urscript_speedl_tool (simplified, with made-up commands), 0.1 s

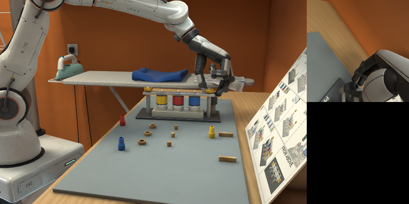R 207 221 972, -1 98 -22, 100 1 0, 23, tips 21 45 177, 33 88 178, 9 88 177, -14 57 94, -30 56 84. Base. Camera 320, 0 26 97, 100 1 0

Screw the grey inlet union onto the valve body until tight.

speedl(in_tool([0.002, -0.003, 0.000, -0.22, 0.00, -0.97]), a=5)
rq_move(213)
set_thumb([0.000, 0.000, 0.000])
set_index([0.000, 0.000, 0.000])
set_middle([0.000, 0.000, 0.000])
set_ring([0.000, 0.000, 0.000])
set_little([0.000, 0.000, 0.000])
set_base([0.000, 0.000, 0.00])
